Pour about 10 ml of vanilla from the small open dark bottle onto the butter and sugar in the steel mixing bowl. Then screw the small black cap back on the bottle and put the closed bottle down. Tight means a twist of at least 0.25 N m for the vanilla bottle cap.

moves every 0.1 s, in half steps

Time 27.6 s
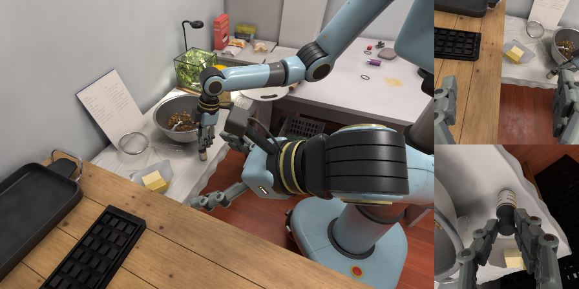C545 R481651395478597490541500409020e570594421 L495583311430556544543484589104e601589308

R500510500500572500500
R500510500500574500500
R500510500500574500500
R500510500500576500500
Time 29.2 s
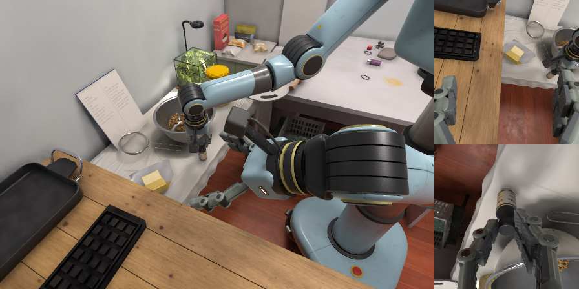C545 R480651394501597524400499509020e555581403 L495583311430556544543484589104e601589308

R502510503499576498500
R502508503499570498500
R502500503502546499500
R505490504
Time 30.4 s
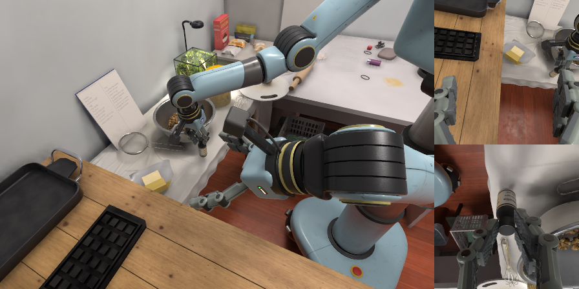C545 R480646394511597521412500547020e549574403 L495583311430556544543484589104e601589308

hold
hold
E510498
E533495
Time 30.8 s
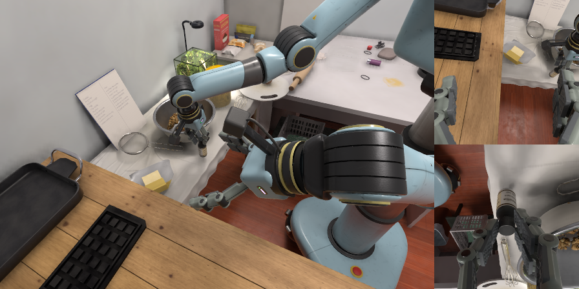C545 R480646394511597521412500547020e549574403 L495583311430556544543484589104e601589308

E566490
E601484
E629480
E647477
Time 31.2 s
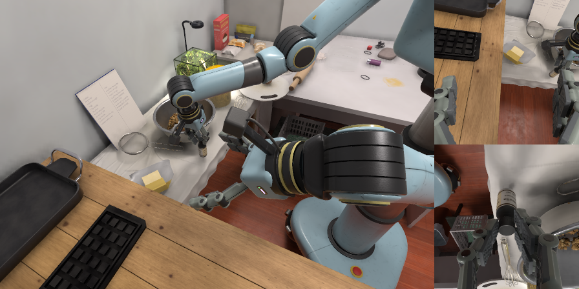C545 R480646394511597521412500547020e549574403 L495583311430556544543484589104e601589308

E652476
E644477
E623481
E592486
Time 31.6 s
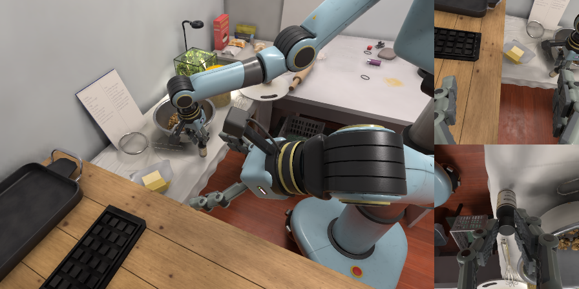C545 R480646394511597521412500547020e549574403 L495583311430556544543484589104e601589308

E555492
hold
hold
hold
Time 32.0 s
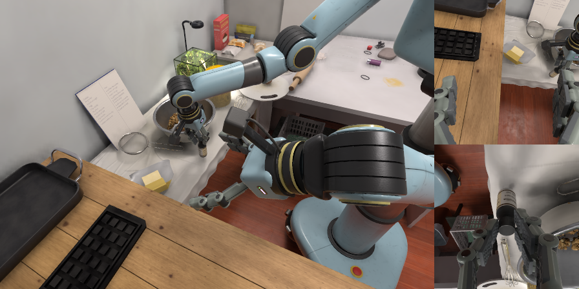C545 R480646394511597521412500547020e549574403 L495583311430556544543484589104e601589308

hold
hold
hold
R502470501 L514500508508506502460
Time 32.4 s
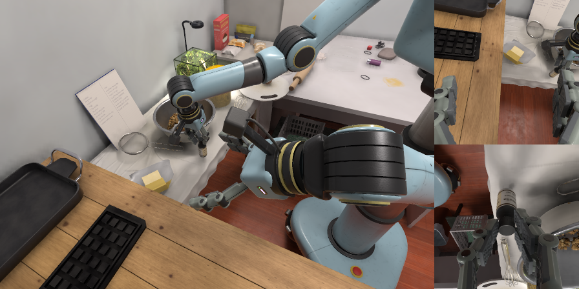C545 R480646394511597521412500547020e549574403 L495583311430556544543483589104e601589308

R501442494497500501500 L530502515517512503460
R500432472485500505500 L544502520521516503460
R503442446470502508500 L548498521524518502460
R503450430461500512500 L550494522526520503467
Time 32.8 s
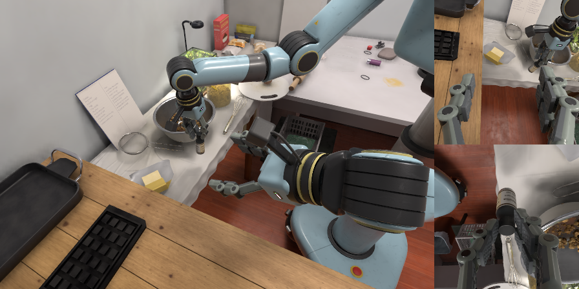C545 R480634387506600508412502547020e552578405 L503583315435547560553472580066e606593305

R506454425456500512500 L551492520528520504500
R511450424454496513500 L555490517526520503500
R518442425454494513500 L557486517526520503500
R526434427454492513500 L560484516525520505500
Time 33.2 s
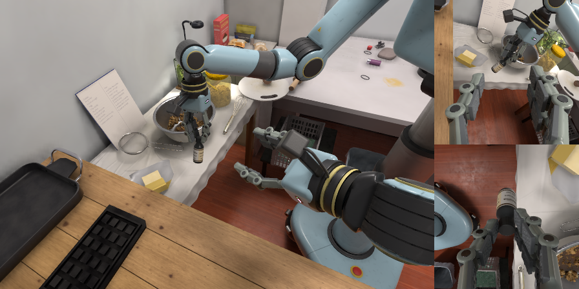C545 R482623372497597477410507543020e557584407 L514581319443533575564460566054e613597300

R534428429455490511500 L563482515527520506500
R543420433455488511500 L564478513528520504500
R550416437456486509500 L564476509526522503500
R558414443458484508500 L565474507526522503500
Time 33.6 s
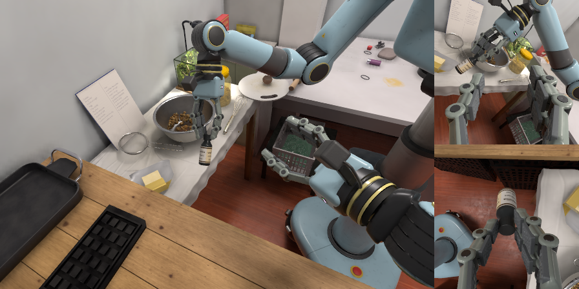C545 R491607359492586449406511533020e563589410 L527576321453517587573452549054e621600295

R564416449460482509500 L566474506526520503500
R571416456461480508500 L570472503526520503500
R576416463464478507500 L571468501526522503500
R581418471467478506500 L570468499526522503500
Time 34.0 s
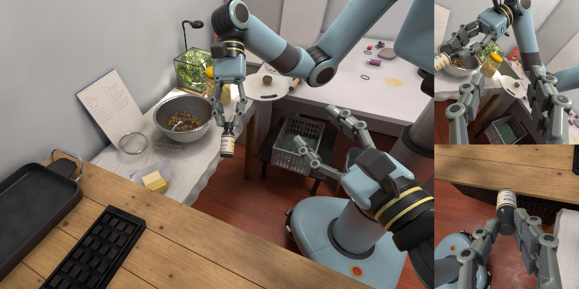C545 R505590351495570429402511517020e569593413 L541571322466500594579447529054e629601290

R586422475468478507500 L569466496526520503500
R590426480471476506500 L566468494524518502500
R594428485473476507500 L557472493521516503500
R596432490474474506500 L533482496512512502500
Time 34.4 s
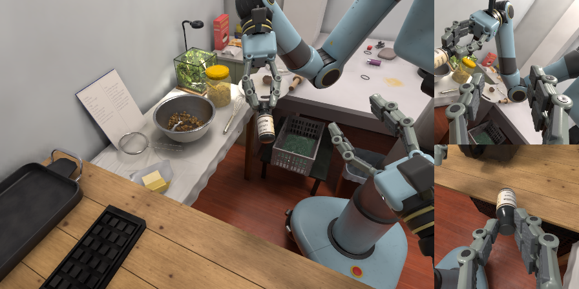C545 R523575347503555417400507501020e575596415 L553565321477485596583445511054e637602286

R598434494476474505500 L513492498506506501500
R597440500478474506500
R596446502479476504500
R583456504482478503500
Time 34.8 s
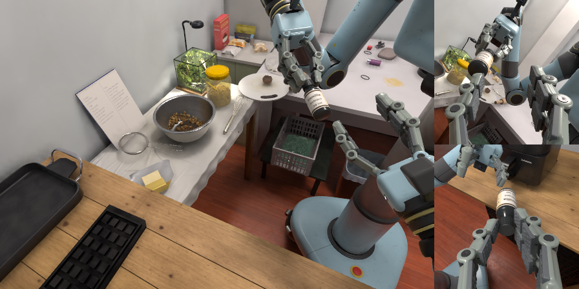C545 R542564347515543411401502484020e580599418 L554564321478484596583445509054e637602286

R564466505487484502500
R535480504492490502500
hold
R502498501
